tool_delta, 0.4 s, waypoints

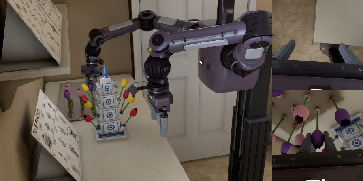R -274 680 1634, -11 95 -29, 93 0 -37, 29. L 52 554 984, 0 100 0, -21 0 98, 110. Base. Camera 852, -2 40 92, 100 5 0

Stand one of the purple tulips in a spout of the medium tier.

R449558414497490449497 L500499500
